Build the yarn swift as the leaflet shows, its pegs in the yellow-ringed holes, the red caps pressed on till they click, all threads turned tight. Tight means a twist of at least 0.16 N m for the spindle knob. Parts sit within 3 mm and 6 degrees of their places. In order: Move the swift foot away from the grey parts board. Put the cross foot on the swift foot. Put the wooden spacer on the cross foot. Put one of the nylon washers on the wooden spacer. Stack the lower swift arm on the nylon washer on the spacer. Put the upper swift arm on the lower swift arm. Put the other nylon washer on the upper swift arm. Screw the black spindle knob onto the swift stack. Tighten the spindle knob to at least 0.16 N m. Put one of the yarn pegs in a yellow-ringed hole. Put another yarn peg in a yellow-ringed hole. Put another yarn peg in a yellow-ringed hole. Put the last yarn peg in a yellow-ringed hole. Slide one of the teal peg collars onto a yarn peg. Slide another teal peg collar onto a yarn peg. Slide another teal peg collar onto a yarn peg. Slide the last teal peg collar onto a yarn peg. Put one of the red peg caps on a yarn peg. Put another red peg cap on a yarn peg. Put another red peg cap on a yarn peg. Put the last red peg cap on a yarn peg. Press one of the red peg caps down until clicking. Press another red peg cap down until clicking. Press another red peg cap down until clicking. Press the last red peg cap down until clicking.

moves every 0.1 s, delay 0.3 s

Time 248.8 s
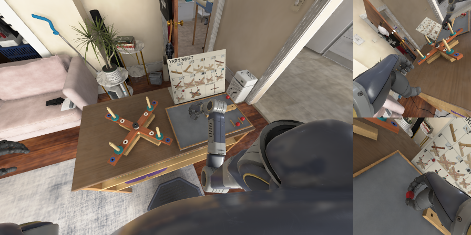C556 R528653357500600500453500588019t515529624i523562625m507562625r490540561l479539556e539634265 L361606278521591535452541422056t515489625i521418626m504418625r487417622l473416609e390595194 E481556

R452471496t501514496m499493497l500501498e471491518
R447478496t501516495i499493498m499492497
R445483496t501517495r499501499l500501499
R445485495t501516495m500491497l500501499
R445485495t501513496i499494498m500492497r500501499
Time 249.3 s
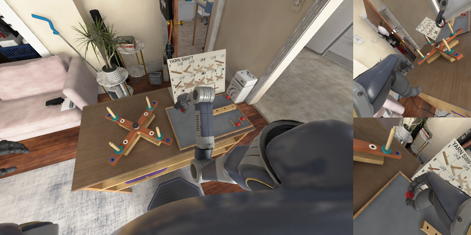C556 R507633355500600500453500588018t515529624i524562625m506562625r490541558l479540552e529631273 L361606278521591535452541422056t515489625i521418626m504418625r487417622l473416609e390595194 E481556

R445485496t500511497i499495498m500494497r500501499l500501499
R445485496r500501499
R445485495r500501499
R445485495t501511497e466476507
R445485495
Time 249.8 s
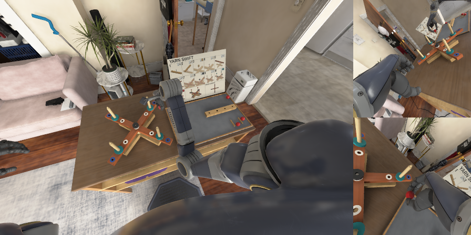C556 R476624354500600499453501588018t515529624i524562625m506562625r490542556l478542551e516625278 L361606278521591535452541422056t515489625i521418626m504418625r487417622l473416609e390595194 E481556

R445485495
R445484496t501512497
R446484496t501514496i499494498m499493497
R445485495t501516495i498493498m499492497
R446487495
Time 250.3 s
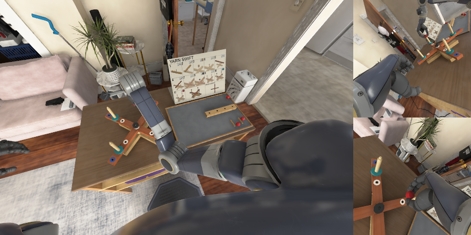C556 R445616351501600499453501588018t515529624i524562625m506562625r490543556l478542551e500614281 L362606278521591535452541422056t515489625i521418626m504418625r487417622l473416609e390595194 E481556

R450489496t501516495
R456493496i499492498
R472502497
R488509499
R498509499
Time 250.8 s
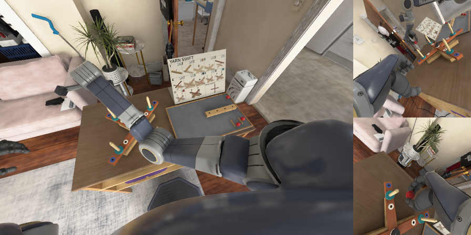C556 R415608349501600499453501588018t516530624i523563625m506562625r490543556l478542551e486595285 L362606278521591535452541422056t515489625i521418626m504418625r487417622l473416609e391595194 E481556

Rt500510497i499495498m500494498
hold
hold
Rt500511497
hold
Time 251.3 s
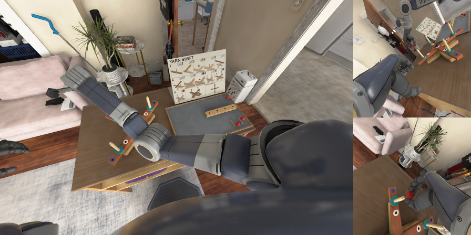C556 R409611349500600499453501588018t515529624i523563625m506562625r490543556l478542551e484590286 L362606278521591535452541422056t515489625i521418626m504418625r487417622l473416609e391595194 E481556

R502500500
hold
hold
R502500499
hold
hold
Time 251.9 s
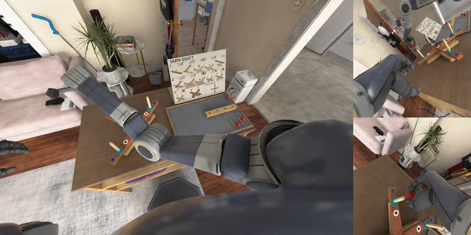C556 R410611349500600499452501588018t515529624i523563625m506562625r490543556l478542551e484590286 L362606278521591535452541422056t515489625i521418626m504418625r487417622l473416609e391595194 E481556

R502505498500500499500
R502510498501500498500
R502512498
R502512498
R502510499
R501508499
R501507499
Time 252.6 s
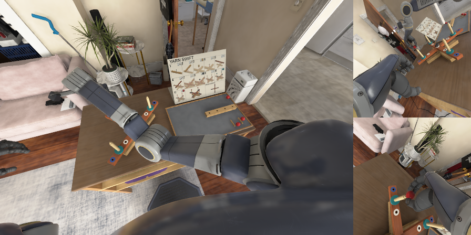C556 R410614349502600500453501588018t515529624i523563625m506562625r490543556l478542551e484591286 L362606278521591535452541422056t515489625i521418626m504418625r487417622l473416609e391595194 E481556

R502507499
hold
hold
hold
Rt500506499i500497500m500497499
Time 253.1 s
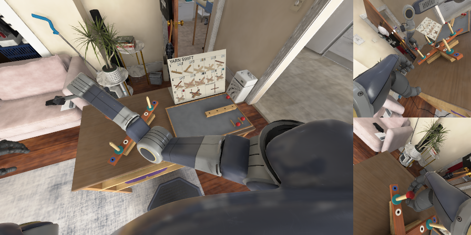C556 R410618349502600500452501588018t515529624i523563625m506562625r490543556l478542551e485593286 L362606278521591535452541422056t515489625i521418626m504418625r487417622l473416609e391595194 E481556

R501501499t500501500i500499500m500499500
Rt500499500i500501500m500501500
Rt500498500i500503500m500503500
Rt500497500i500504500m500504500
Rt500492500i500508500m500510500r500499502l500499501
